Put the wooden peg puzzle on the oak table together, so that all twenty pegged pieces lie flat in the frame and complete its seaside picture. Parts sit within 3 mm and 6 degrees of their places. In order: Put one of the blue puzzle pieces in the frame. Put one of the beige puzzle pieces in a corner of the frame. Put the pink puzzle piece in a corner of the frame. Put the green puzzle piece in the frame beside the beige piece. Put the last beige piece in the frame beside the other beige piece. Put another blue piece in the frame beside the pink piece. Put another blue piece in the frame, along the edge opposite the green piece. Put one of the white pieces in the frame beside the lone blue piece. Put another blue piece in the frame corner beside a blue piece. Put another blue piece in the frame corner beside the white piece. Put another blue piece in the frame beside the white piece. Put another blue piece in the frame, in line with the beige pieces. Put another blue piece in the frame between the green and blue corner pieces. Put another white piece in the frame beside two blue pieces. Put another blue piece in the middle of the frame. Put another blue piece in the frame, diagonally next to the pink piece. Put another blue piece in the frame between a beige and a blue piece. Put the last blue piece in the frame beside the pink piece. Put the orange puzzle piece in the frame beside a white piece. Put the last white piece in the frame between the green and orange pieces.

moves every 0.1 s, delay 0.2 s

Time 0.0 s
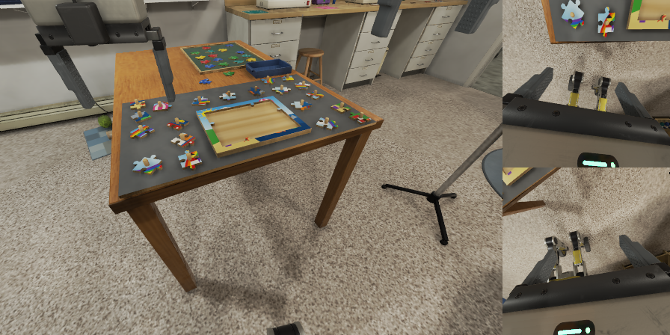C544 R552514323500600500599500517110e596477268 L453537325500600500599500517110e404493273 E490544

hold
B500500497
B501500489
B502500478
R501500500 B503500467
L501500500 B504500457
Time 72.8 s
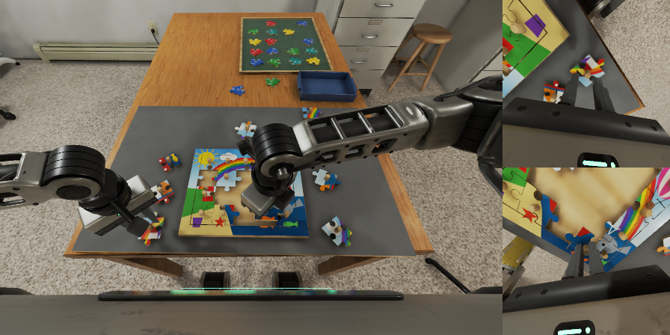C557 R508613293500600500567500575010e579549300 L439616286500600500421500439026e374541260 E500557

hold
L500500501
hold
R500503501 L500502501
R500508501 L500505500
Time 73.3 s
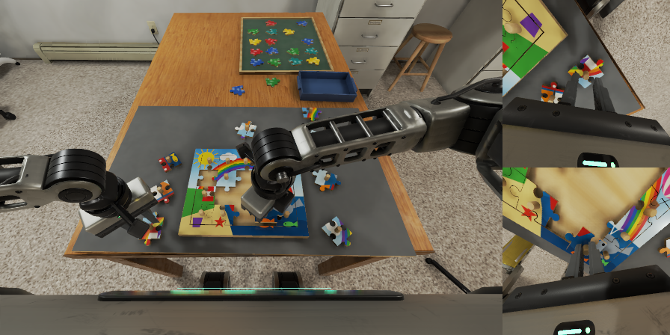C557 R508614293500600500566500575010e579550300 L438617286500600500421500438026e374541260 E500557

R500511500500499500500 L500508500
R500512500 L500509500
R500511500 L500509500
R500509500 L501509500
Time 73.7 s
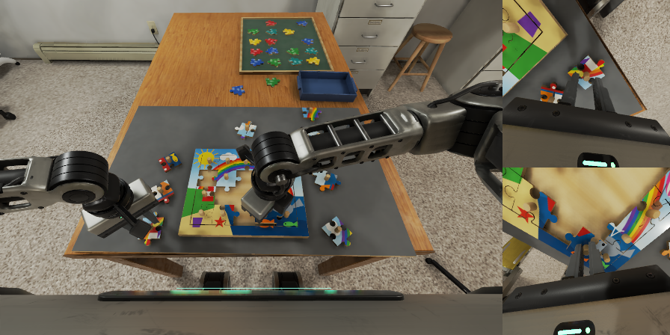C557 R508617293500600500566500575010e579551300 L438619286500600500421500439026e375542261 E500557

R499506500 L501507500
R500505500 L500505500
R500503500
hold
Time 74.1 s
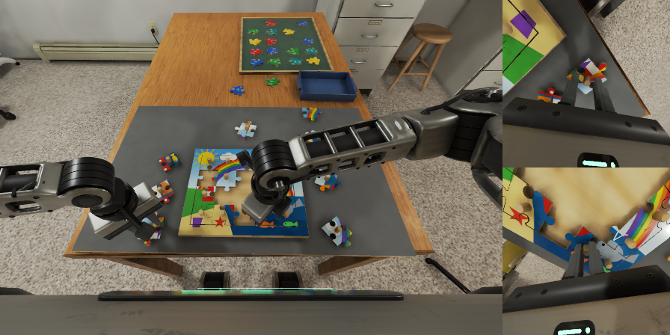C557 R508621293500600500566500575010e578553299 L439623286500600500421500439026e375544261 E500557

hold
R500501500500500500516 L500500500500500500474
hold
hold
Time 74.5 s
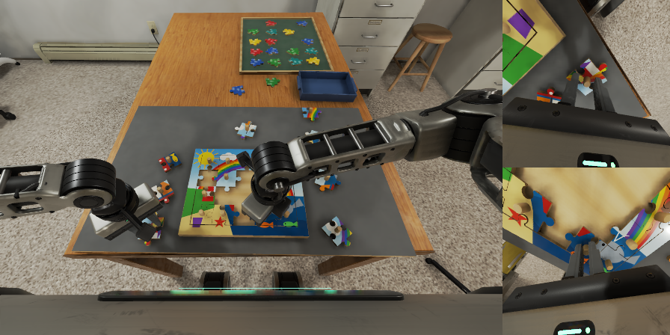C557 R508622293500600500566500575010e578553299 L439623286500600500421500439025e375544261 E500557

hold
R500495500 L500496500
R500488500 L500489500
R503484502500502500500 L502482502
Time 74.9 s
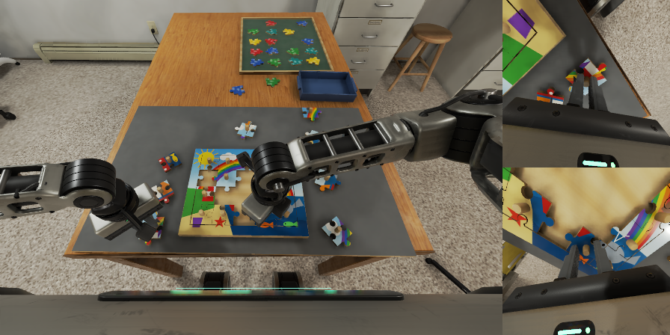C557 R508622293500600500566500575026e578553299 L439623286500600500421500438010e375544261 E500557

R508486505500504500500 L506479507
R519490511500508500500 L513481515
R531494519500514500500 L522486524500501500500
R540497525500519500500 L528490531500502500500e522505539
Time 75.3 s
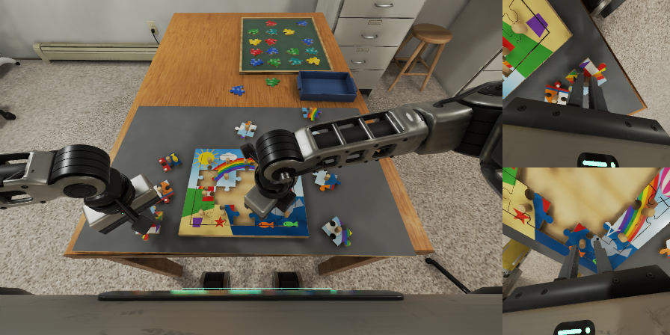C557 R510616294500600500569500573026e580550299 L440616288500600500421500438010e375542262 E500557

R545500527500520500500 L532494535500502500500
R546500528500521500500 L532497536500502500500
R547500528500521499500 L533499535
R545500527500521500500 L532500535501502500500
